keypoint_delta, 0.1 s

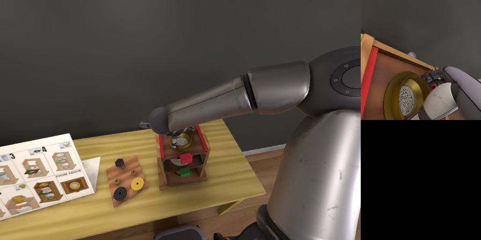R 3 408 304, 6 100 -5, 49 1 87, 81, tips 13 -14 101, 17 90 104, 3 93 104, -11 94 101. Base. Head -11 46. Camera 698, 0 72 70, 100 0 0

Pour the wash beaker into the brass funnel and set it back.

R500497500t500500500i500503498m500500500r500500500 B500500500
